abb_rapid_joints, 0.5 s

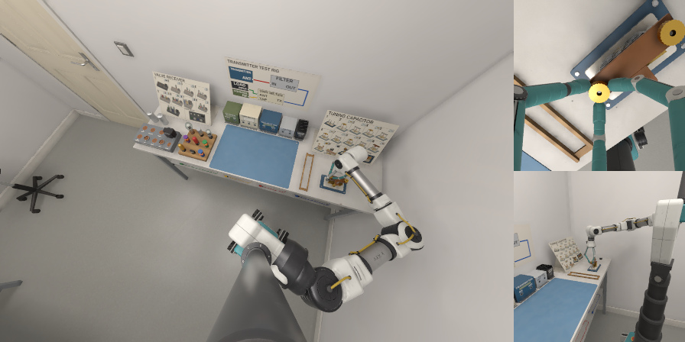R joints 78 34 -91 98 79 -84 -155, 591 -119 83, -1 0 -100, -77 -64 0, 23, tips 0 -18 200, 16 9 200, -15 9 200. Torso joints 457. Base. Camera 25 27 1104, 28 22 -93, 61 -79 0
MoveAbsJ [77.6,34.3,-90.5,98.2,78.7,-84.1,-154.9], vmax, fine, tool0;
g_MoveTo 22.9;
Set_thumb [0.0,-18.3,199.6];
Set_index [15.8,9.0,199.8];
Set_middle [-14.9,8.5,199.7];
Set_torso [456.6];
Set_base [0.0,0.0,0.0];

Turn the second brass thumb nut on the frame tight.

MoveAbsJ [75.6,34.5,-87.9,98.3,77.4,-85.4,-124.1], vmax, fine, tool0;
g_MoveTo 3.9;
Set_thumb [0.0,1.5,192.2];
Set_index [-8.5,-4.7,189.4];
Set_middle [9.2,-5.8,188.6];
Set_base [0.0,-0.1,0.0];
